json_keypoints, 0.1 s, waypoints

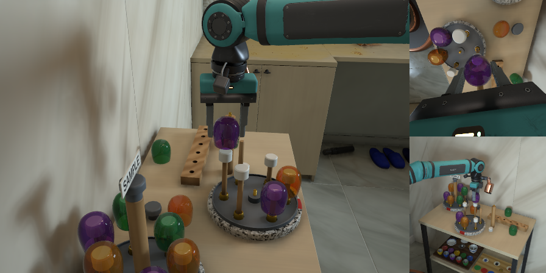R 603 -278 981, 0 0 -100, 100 6 0, 56. Camera 620 372 1316, 4 -88 -47, -100 -4 0
{"arm": {"points": [602.5, -277.5, 1101.1, 564.6, -280.4, 981.0, 640.8, -275.5, 981.1]}}

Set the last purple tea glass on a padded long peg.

{"arm": {"points": [602.4, -276.1, 1097.2, 565.9, -278.6, 977.1, 639.1, -273.9, 977.2]}}
